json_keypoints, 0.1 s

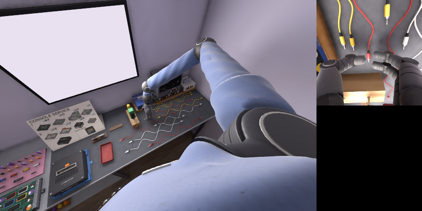R 666 -217 40, 0 9 -100, -99 12 1, 16, tips 0 -20 158, 15 18 160, -15 18 160. Base. Head -29 52. Camera 125 -43 923, 54 -29 -79, -48 -88 0
{"arm": {"points": [666.1, -227.9, 159.3, 683.8, -218.7, 39.6, 648.1, -214.4, 40.0], "thumb": [0.0, -20.1, 158.4], "index": [15.2, 18.1, 160.0], "middle": [-15.2, 18.5, 160.1]}, "base": [0.0, 0.0, 0.000], "head": [-0.499, 0.900]}

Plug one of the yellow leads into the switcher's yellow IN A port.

{"arm": {"points": [666.4, -228.5, 144.7, 685.4, -218.7, 25.3, 649.8, -214.2, 25.4], "thumb": [0.0, -20.0, 158.4], "middle": [-15.2, 19.0, 160.1]}}
